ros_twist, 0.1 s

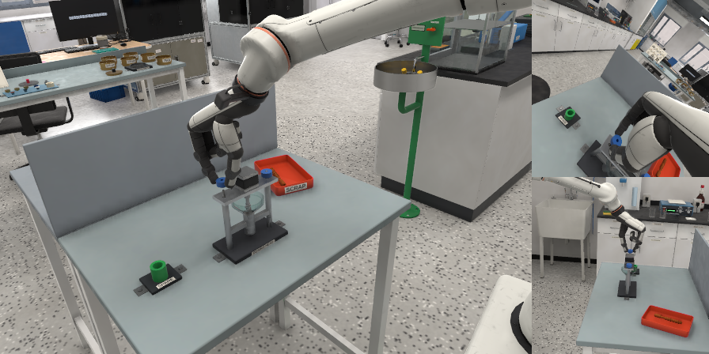R 684 132 194, -1 0 -100, 100 5 -1, 10, tips 21 43 176, 23 84 178, 9 64 89, -14 61 80, -31 59 72. Base. Camera 136 623 574, 58 -67 -47, -77 -63 -5

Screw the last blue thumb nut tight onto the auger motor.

twist: {linear: {x: -0.001, y: 0.001, z: -0.010}, angular: {x: 0.00, y: 0.00, z: 0.00}}
gripper: {position: 0.000}
thumb: {thumb_x: 0.000, thumb_y: 0.000, thumb_z: 0.000}
index: {index_x: 0.000, index_y: 0.000, index_z: 0.000}
middle: {middle_x: 0.000, middle_y: 0.000, middle_z: 0.000}
ring: {ring_x: 0.000, ring_y: 0.000, ring_z: 0.000}
little: {little_x: 0.000, little_y: 0.000, little_z: 0.000}
cmd_vel: {linear: {x: 0.000, y: 0.000}, angular: {z: 0.00}}
